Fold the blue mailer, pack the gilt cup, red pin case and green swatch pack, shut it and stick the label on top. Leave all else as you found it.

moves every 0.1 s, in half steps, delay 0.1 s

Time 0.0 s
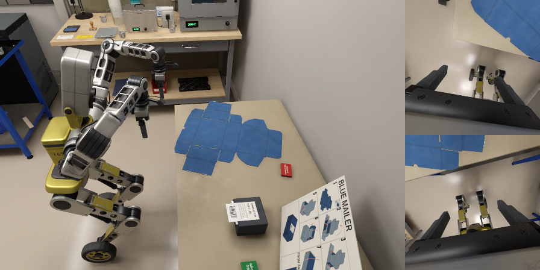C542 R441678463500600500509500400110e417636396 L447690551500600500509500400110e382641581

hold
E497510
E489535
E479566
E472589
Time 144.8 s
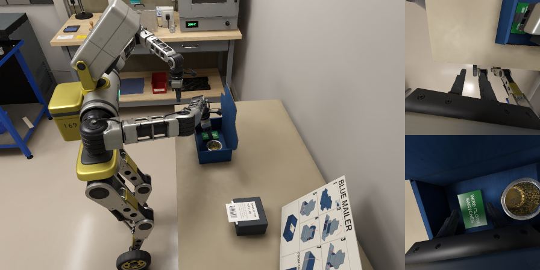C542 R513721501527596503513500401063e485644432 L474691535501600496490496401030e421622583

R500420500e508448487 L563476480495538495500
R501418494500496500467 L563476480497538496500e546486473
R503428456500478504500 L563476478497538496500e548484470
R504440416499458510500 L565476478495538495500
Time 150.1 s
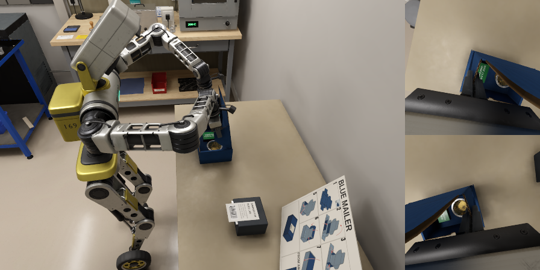C542 R520691462536593504508501400002e488624390 L513691515535593506518499402002e447614563

R470538494506500448500 L468540496508500449500
R476540497506500448500 L474542497506500448500
R480542500508500449500 L480544498506498448500
R484540500508500453500 L486542498506498452500e509596509
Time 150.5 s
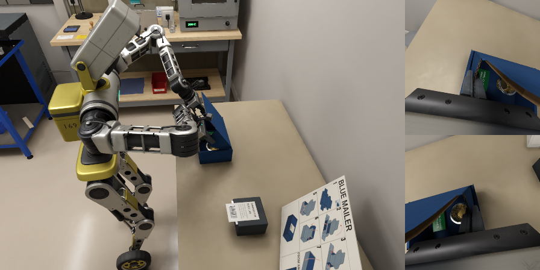C542 R513700461572569509510503400002e489632393 L506700514572569510517497401002e446625567

R488536501507500459500 L490538499505500458500
R492524501506500470500e504538533 L494526499504500470500e493578507
R496512501502500484500 L498514500502498484500e491552509
R500504502501500494500 Le494528503
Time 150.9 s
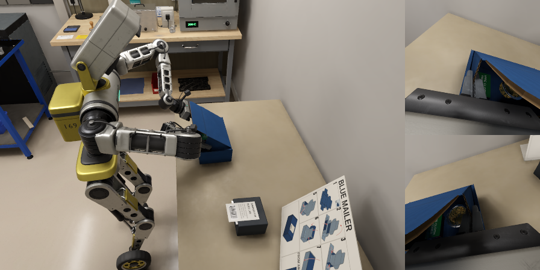C542 R511706461585551510510504401002e490640399 L504706514586550511516495401002e446641568

hold
L502500502502500500500
L502500502
hold
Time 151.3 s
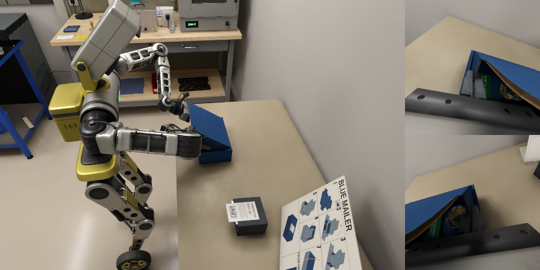C542 R511706461586550510510504401002e490641399 L504706514586550512516495401002e445642569

R502498502500498498516 L502500500500500500516
hold
R500500500
hold
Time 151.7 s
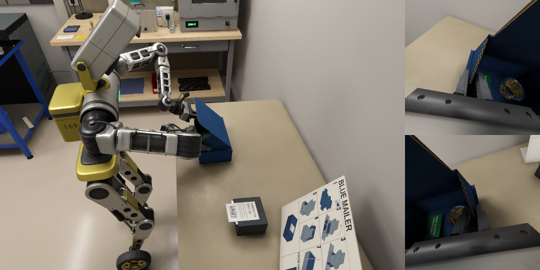C542 R511706461586550511511504401018e490641399 L504706514586550511516495401018e445642569

R494494497500500504500 L496492500500498504500
R482472496498500516500 L484474498498498514500
R472452497497500524500 L472454497497500524500
R468444496497500526500e500474484 L467444494497502526500e484438514
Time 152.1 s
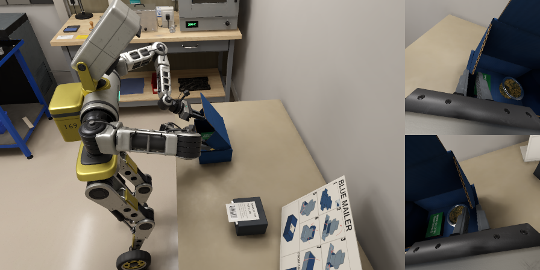C542 R508700461581558510510504401018e490636396 L501701514581558511517496402018e443637571

R476454481498500520500e492454469 L470452514497500522500
R497474441499500512500e484454434 L478474566
R515494413499500506482e472474400 L482484597503504506532e386490570
R528506417503498504500e461490392 L483470585509516507500e379496562
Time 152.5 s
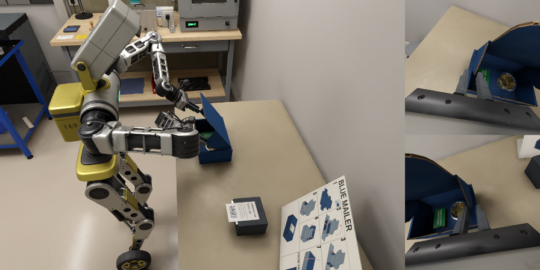C542 R506694450574566510510504401011e486628382 L496693525574566510516497401019e429629580

R540512438508494513500 L486446547515532512500
R552518468518488532500 L489418507524550519500
R557522493525484545500 L488404482530560522500
R557518509527482546500 L489408472530558522500
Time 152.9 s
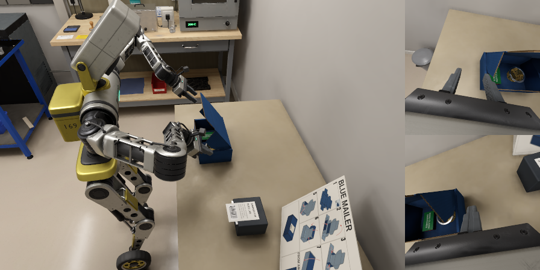C542 R515697442562576520514514402000e477627363 L493680530569573500489510401050e412621585

R556514517527484544500e495498493 L491416473526552521500
R556512517525484539500e505516505 L492428465524548517500
R554514517524486537500e513538512 L496444453523546509500
R552514517524486537500e518558520 L499456447522546505500
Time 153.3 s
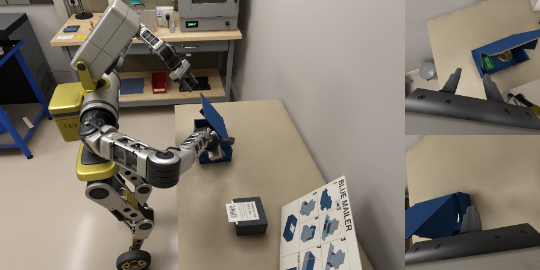C542 R527701445533585541517537409000e477630364 L491663523557582490451524416050e414611582

R546514520524484537500e524566533 L506466436518544498500
R542514521524482537500 L512480421515544492500
R541516525524484537500 L516490405514546486500e555468461
R537526539521488529500 L520494392516550482500e565464450
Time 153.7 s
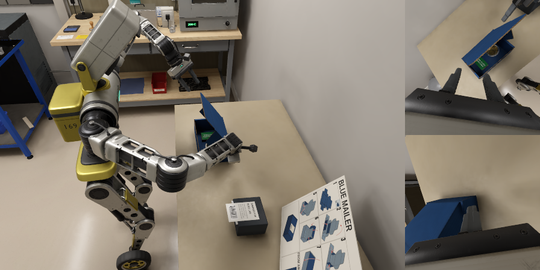C542 R537704449504582557514556419000e483643374 L493657508555582483428535440050e424603575

R529540556512492518500 L520494375519556480500e574468437
R515554570505498509500 L520494370519560480500e575476429
R503554575 L517494377517556480500e567482430
R498538550 L510496423510536487500e540492457
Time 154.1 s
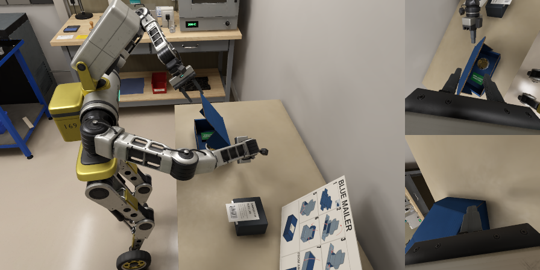C542 R542714463491576564510565424000e487652393 L498656478556577469417554484050e439597560

L504498470e514498486
L500498498498502498500
hold
hold
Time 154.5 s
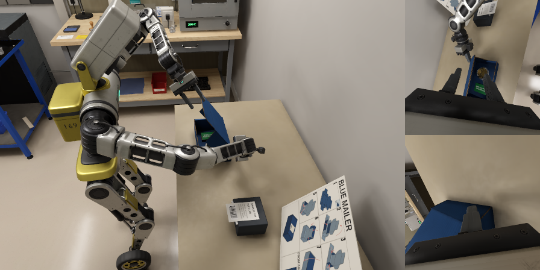C542 R542716466491577564510564424000e487653395 L498655475556576466418556489050e441597558

hold
hold
R495510511 L520530504
R490520519500502500500 L537558507500502500490
R486520516 L546568506
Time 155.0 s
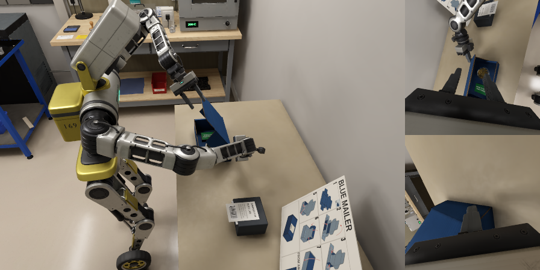C542 R541718468492577564509564424000e487654395 L502661475556576466418556490050e444601558

R485510506 L540558505500502498476
R488502500 L526538503
L514522502500500500500
hold
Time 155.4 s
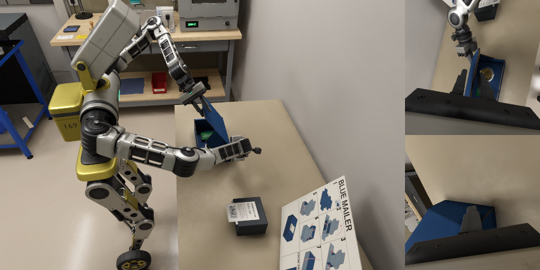C542 R538719469492577564509564424000e487654394 L508670476556575466418557491026e448607557

L502502500
hold
L500498500500500500474
L500500500
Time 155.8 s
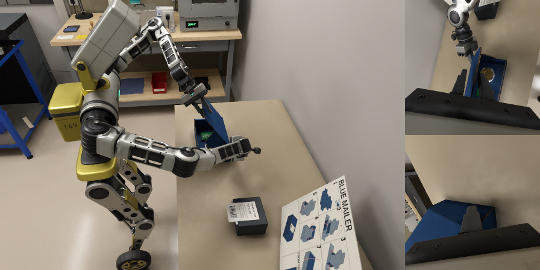C542 R538719469492577564509564424000e487654394 L508671476556576466418556491022e448607557

Le498494498
hold
hold
hold
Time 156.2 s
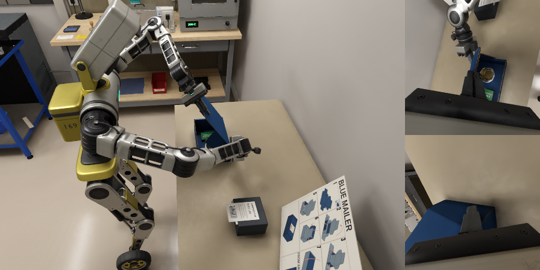C542 R538719469492577564509564424000e487654394 L508671476556576466418556491002e448606557

L496506501502498480500
L492512501505500460500
L488516501506500448500e518576518
L492518501507498442500e524598517
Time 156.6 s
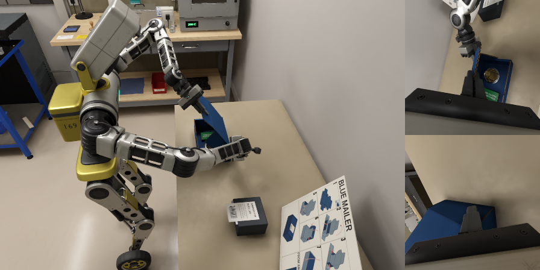C542 R538719468492577564509564424000e487654394 L506672476572562467433574493002e449613559

L496518501508498438500
L498520500508498435500
L498522500508498435500
Re500500500 L498524500508498435500e521592474
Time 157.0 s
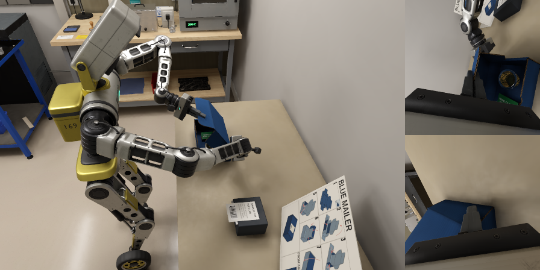C542 R539719469492577564509564424000e487654394 L504676476592524470474596497002e454634559

L500524500508500436500
L502522500507500444500e500588480
L502518500505498458500e496570487
L502510500503498478500e497538490
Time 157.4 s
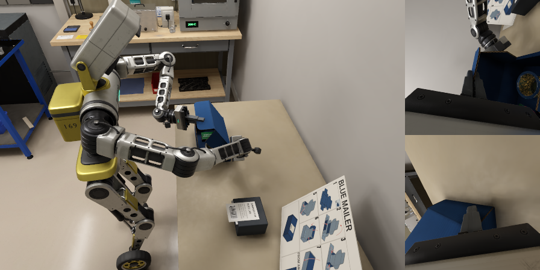C542 R539719469492577564509564424000e487654394 L504680476594485469517599502002e455651555

L504502500500498500500
L504492500496498532500
L504482502493498556500e495436528
L506480503494498568500
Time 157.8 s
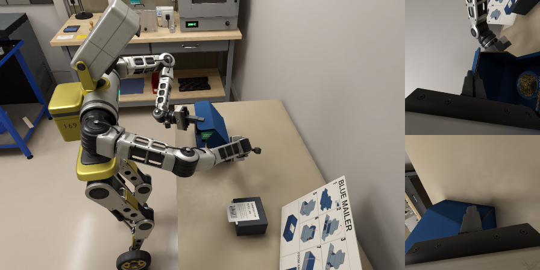C542 R538719469492577564509564424000e487654394 L504677476595510470489599499002e454645558

L502484498493498570540
Re500498498 L485500488493494572540e502424496
L467512476495490570540e516432472
L461504477500486566538e516436468
